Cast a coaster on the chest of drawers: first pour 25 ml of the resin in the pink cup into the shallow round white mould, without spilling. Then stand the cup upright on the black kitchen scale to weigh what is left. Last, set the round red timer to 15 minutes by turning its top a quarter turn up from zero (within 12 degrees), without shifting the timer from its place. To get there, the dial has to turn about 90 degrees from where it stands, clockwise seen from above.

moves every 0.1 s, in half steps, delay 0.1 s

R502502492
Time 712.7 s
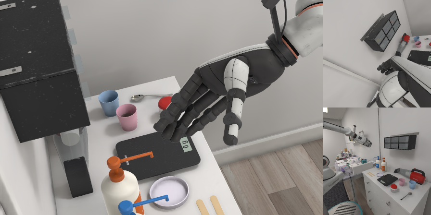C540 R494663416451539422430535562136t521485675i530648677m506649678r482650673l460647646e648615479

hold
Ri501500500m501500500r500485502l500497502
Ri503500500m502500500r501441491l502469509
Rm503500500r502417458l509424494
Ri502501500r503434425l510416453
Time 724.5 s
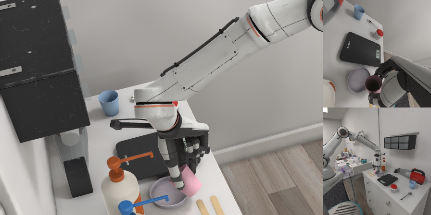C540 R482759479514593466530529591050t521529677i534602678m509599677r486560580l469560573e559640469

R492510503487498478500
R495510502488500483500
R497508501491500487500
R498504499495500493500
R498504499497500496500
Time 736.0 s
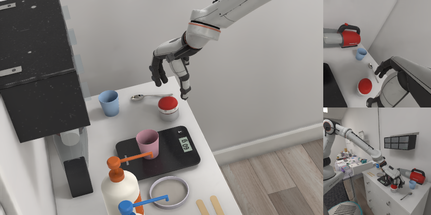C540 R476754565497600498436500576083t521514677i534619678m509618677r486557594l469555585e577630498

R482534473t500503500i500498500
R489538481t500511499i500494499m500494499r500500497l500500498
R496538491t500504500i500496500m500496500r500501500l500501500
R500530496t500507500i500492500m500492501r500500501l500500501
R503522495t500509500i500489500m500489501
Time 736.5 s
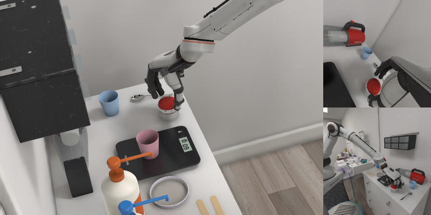C540 R472762561498600498436500577067t522524676i533613678m509613677r486557592l470556583e572634498

R503510495t500510500i500488500m500488500
R503506495500500500500t500504500i500488500m500500499
Rt500505499i500498500m500497499r500500499l500500499
Rt501517497i499495499m500492498r500500496l501501497
Rt502526494i498491497m500487497l501501496
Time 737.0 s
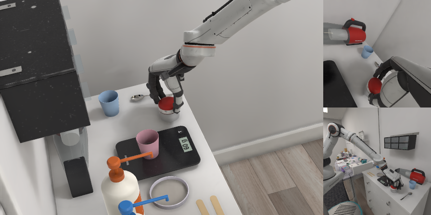C540 R472764561498600498436500576055t521528677i534604679m509605678r486557593l470555584e571635499

Ri498490498r500500496l501501496
Rt502527494i499487497m500486496r500500496l501501496
Rr500500496
Rr499501496l500501497
Rr499501496l500501497
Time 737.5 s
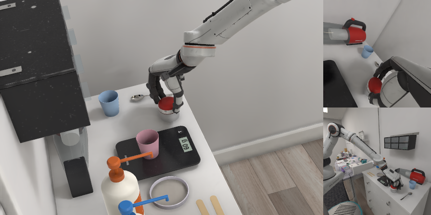C540 R472764561498600498436500576053t522530676i534604678m509605678r486557586l470557578e571635499

hold
R502510496t502526494r500501497l500501497
R502516496
R503518495i498488498r500502498l500501498
R503520495500502500500
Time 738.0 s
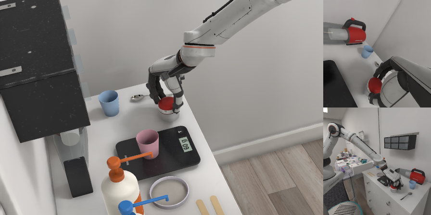C540 R472765561497600498436500576053t522529676i534603678m509604677r486558581l469559573e570636499

R503518495500508500500m499487497r499502498
R503516495500516500500
R503516495501526498500
R504516496499536497500
R504514496498538499500
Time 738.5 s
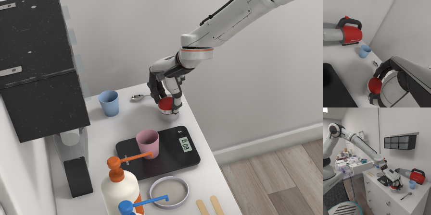C540 R472765561497600498448500585053t521529676i534603678m508604677r485560580l469559573e568637497

R504514496500540500500
R503516495501540498500
R503516495499540497500
R504516496498540499500
R504516496498540499500
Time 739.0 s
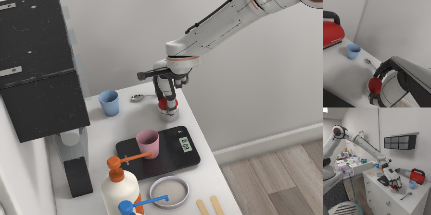C540 R472765561496600499482500598053t521529676i534603678m508604677r485560580l469559573e563640495

R503514495499540497500
R503514495499542497500
R503516495500540500500
R504516496500540500500
R504516496498540499500
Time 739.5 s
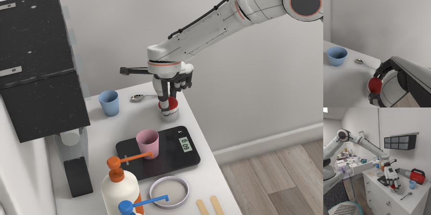C540 R471765561495600501519500598053t521529676i534603678m508604677r485560580l469559573e557648494

R503514495498540499500
R503514495498540499500
R503516495498540499500
R504516497498540499500
R504516497498540499500
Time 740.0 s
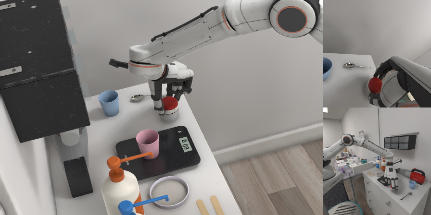C540 R471765561495600503550500586053t521529676i534603678m508604677r485560580l469559573e551656495

R504514497498540499500
R504514496498538499500
R504516496498530499500
R504516496497522501500
R504516496497512501500
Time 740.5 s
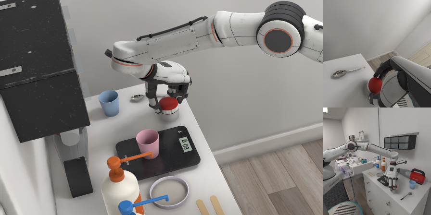C540 R471765561497600504576500565053t521529676i534603678m508604677r485560580l469559573e545670497

hold
hold
R504502496500500500500t502520497i499491499m500490498
R504502496498500499500t501507499i500497499m500496499
Rt499500500i500501500m500501500
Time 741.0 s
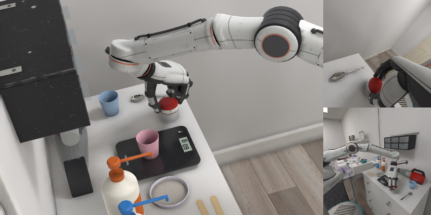C540 R472764561497600504580500560053t521529676i534603678m508604677r485560580l469559573e545672498

Rt499499500i500501500
R504502496t500499500i500502500m500502500
R504500496t500498500i500502500m500502500
R502496496t500495500i500506500m500506500r500499502l500499502
R502494496t500489500i500511500m500511500r501496504l500500504
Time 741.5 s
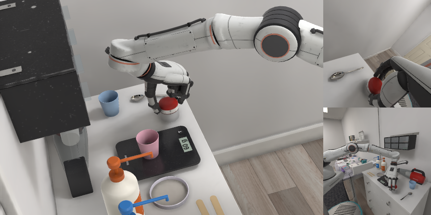C540 R472765561497600503580501560059t521526677i534606678m508607677r485560580l469559573e545672498

R504486496t500486500i500514500m500514500r500498508l500499505
R504474496t500499500i500501500m501500500r500499506l502496506
R504454496t500499500i500501500m501501500r500500504l502496505
R505440494t500495500i500506500m500505500r500500503l501498504
R505426494t500489500i500511500m500511500r500500503
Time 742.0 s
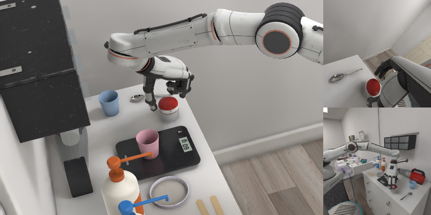C540 R472757561497600503580501560080t521516677i534617678m509617677r486557589l470555581e546667497

R505422494r500500503l500500502
R504424496r500500503l500500502
R506436496r500500503
R506454496
R504472496
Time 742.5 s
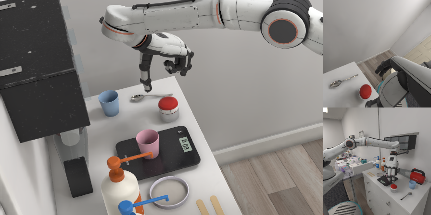C540 R472738561497600503580501560099t521506677i534627678m509627677r486557593l469555584e549662497

R504486496
hold
hold
hold
hold
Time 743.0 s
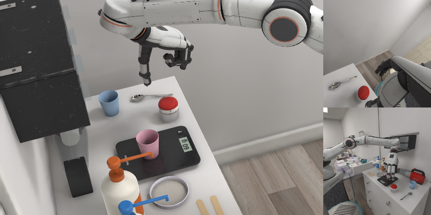C540 R472734560497600503580501560099t521506677i534627678m509627677r486557594l469555584e549662497

hold
R505502498
hold
hold
hold
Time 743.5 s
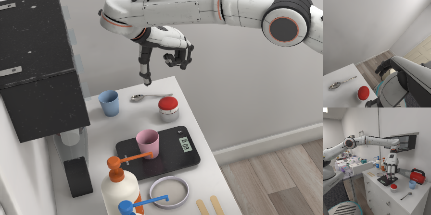C540 R472734561497600503580501560099t521506677i534627678m509627677r486557594l469555584e549662497

hold
hold
hold
hold
hold
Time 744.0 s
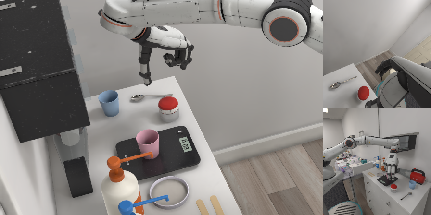C540 R472734561497600503580501560099t521506677i534627678m509627677r486557594l469555584e549662497

hold
hold
hold
hold
hold
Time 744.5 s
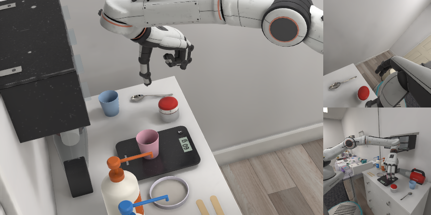C540 R472734561497600503580501560099t521506677i534627678m509627677r486557594l469555584e549662497

hold
hold
hold
hold
hold
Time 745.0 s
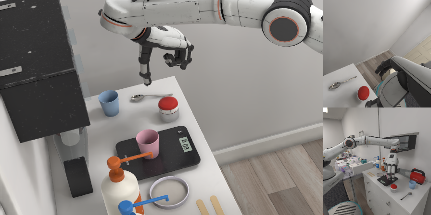C540 R472734561497600503580501560099t521506677i534627678m509627677r486557594l469555584e549662497

done
